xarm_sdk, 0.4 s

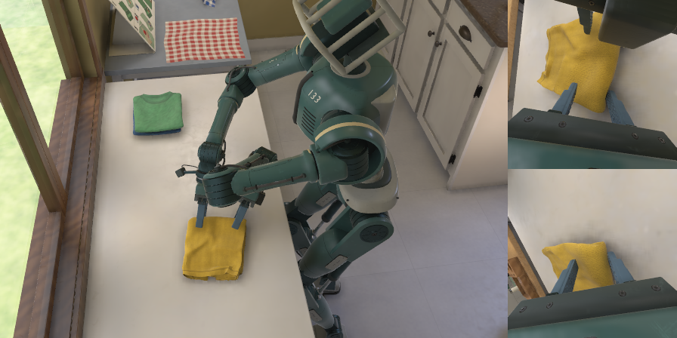R 435 130 792, 16 54 -82, -3 -83 -55, 56. L 326 136 793, 40 51 -76, -3 -82 -57, 55. Base. Camera 274 1126 2053, 0 -69 -72, -100 0 0
right.set_servo_cartesian([435.4, 129.9, 792.2, -146.1, -6.7, -6.4])
right.set_gripper_position(429)
left.set_servo_cartesian([326.4, 136.4, 793.5, -143.4, -18.0, -15.1])
left.set_gripper_position(423)
base.move(0.0, 0.0, 0.0)

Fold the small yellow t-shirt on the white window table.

right.set_servo_cartesian([436.2, 138.9, 791.9, -145.2, -7.1, -6.5])
right.set_gripper_position(390)
left.set_servo_cartesian([326.3, 143.3, 793.4, -143.1, -18.0, -15.1])
left.set_gripper_position(393)
base.move(-0.1, -0.3, 0.0)
